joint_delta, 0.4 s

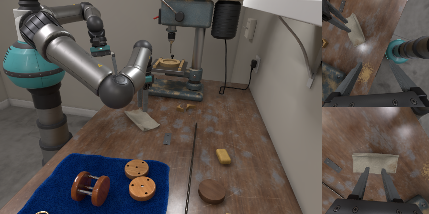R joints 38 61 -41 125 71 -103 54, 317 -232 63, 0 0 -100, 4 100 0, 36. L joints 97 31 -97 137 -96 67 -1, 246 -30 129, 3 -30 -95, -95 29 -12, 80. Torso joints 309. Camera -61 -915 466, 50 73 -46, 84 -55 4

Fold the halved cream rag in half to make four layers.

R469500482491464536476499
